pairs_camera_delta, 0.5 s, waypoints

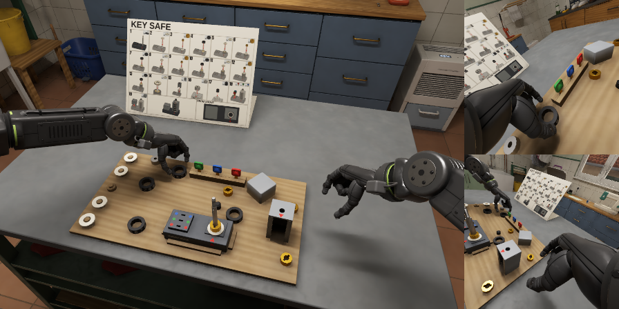R 198 92 624, -40 72 57, -19 -67 72, 30, tips 13 10 105, 13 69 105, 6 36 62, -8 34 56, -18 33 50. L -143 27 836, 24 83 50, -65 52 -55, 31, tips 12 -9 104, 13 -69 105, 6 -37 62, -8 -34 55, -18 -33 50. Base. Camera 638, -1 -73 -69

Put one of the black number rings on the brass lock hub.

R: position x=+0 y=-1 z=+0 grip=-1 thumb thumb_x=+0 thumb_y=+0 thumb_z=+0 index index_x=+0 index_y=+0 index_z=+0 middle middle_x=+0 middle_y=+0 middle_z=+0 ring ring_x=+0 ring_y=+0 ring_z=+0 little little_x=+0 little_y=+1 little_z=-1 | L: position x=+0 y=+13 z=+12 rotation rx=-0.2 ry=+0.3 rz=+0.4 grip=-1 thumb thumb_x=+0 thumb_y=+0 thumb_z=+0 index index_x=+0 index_y=+0 index_z=+0 middle middle_x=+0 middle_y=+0 middle_z=+0 ring ring_x=+0 ring_y=+0 ring_z=+0 little little_x=+0 little_y=-1 little_z=+0 | base forward=+0 left=+0 turn_left=+0.0
